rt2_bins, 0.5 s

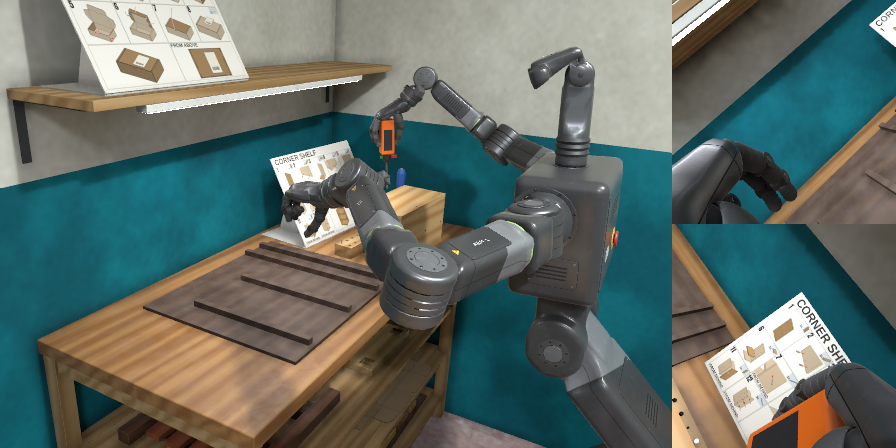R 600 -368 332, 0 -2 -100, 92 40 -1, 36, tips 6 22 123, 22 71 125, 5 75 126, -13 67 121, -28 68 109. L 497 270 272, 41 -11 -91, -88 23 -42, 38, tips 15 -20 124, 24 -73 125, 6 -73 125, -10 -40 66, -21 -39 60. Base. Camera -141 1244 689, 46 -82 -34, -86 -50 3

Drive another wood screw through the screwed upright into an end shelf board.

0 154 113 54 126 129 115 200 126 127 128 128 128 128 128 128 128 128 128 128 128 128 128 128 128 128 128 128 128 153 128 128 128 128 128 128 128 128 128 128 128 128 128 128 128 128 128 128
